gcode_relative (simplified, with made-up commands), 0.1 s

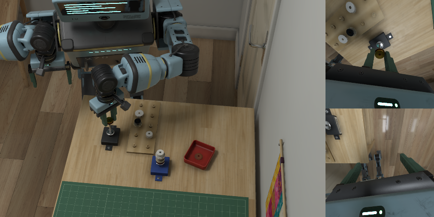R 379 -207 176, 0 0 -100, 0 -100 0, 110. L 517 -22 105, 0 1 -100, 53 -85 -1, 28. Base. Camera 1732 -6 1560, -65 9 -76, 13 99 1

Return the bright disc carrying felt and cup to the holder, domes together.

T2 G91 G1 X0.0 Y0.0 Z-2.6 A0.0 B0.0 C7.5 S0.0
